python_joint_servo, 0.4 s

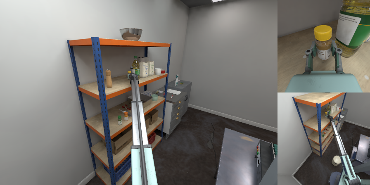R joints 46 106 295 285 25 -27 155, 934 -846 1429, 81 -56 -16, -57 -82 0, 41. Torso joints 698. Base. Camera 14 98 1727, 59 -72 -36, -77 -64 0
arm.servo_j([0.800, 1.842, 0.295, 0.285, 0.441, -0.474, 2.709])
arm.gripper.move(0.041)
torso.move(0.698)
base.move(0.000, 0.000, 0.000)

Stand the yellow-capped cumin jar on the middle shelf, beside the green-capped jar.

arm.servo_j([0.800, 1.854, 0.296, 0.286, 0.432, -0.484, 2.720])
arm.gripper.move(0.037)
